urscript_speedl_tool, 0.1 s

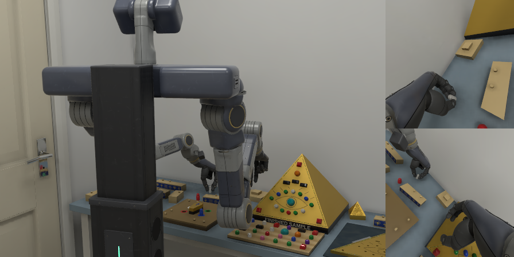R 207 492 1618, 0 100 0, 30 0 95, 40, tips 15 19 125, 23 74 125, 7 74 125, -10 40 66, -21 39 60. L 62 592 1855, 0 100 0, -88 0 -47, 5, tips 15 -36 124, 24 -56 126, 6 -57 125, -10 -42 56, -22 -41 51. Base. Camera 1423, 0 18 98, 100 2 0

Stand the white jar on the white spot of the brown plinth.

speedl(in_tool([0.000, 0.000, 0.000, 0.00, 0.00, 0.00]), a=5) # right
rq_move(149) # right
set_thumb([0.000, 0.000, 0.000]) # right
set_index([0.000, 0.000, 0.000]) # right
set_middle([0.000, 0.000, 0.000]) # right
set_ring([0.000, 0.000, 0.000]) # right
set_little([0.000, 0.000, 0.000]) # right
speedl(in_tool([0.008, 0.009, -0.126, 0.00, 0.00, 0.00]), a=5) # left
rq_move(255) # left
set_thumb([0.000, 0.000, 0.000]) # left
set_index([0.000, 0.000, 0.000]) # left
set_middle([0.000, 0.000, 0.000]) # left
set_ring([0.000, 0.000, 0.000]) # left
set_little([0.000, 0.000, 0.000]) # left
set_base([0.000, 0.000, 0.00])
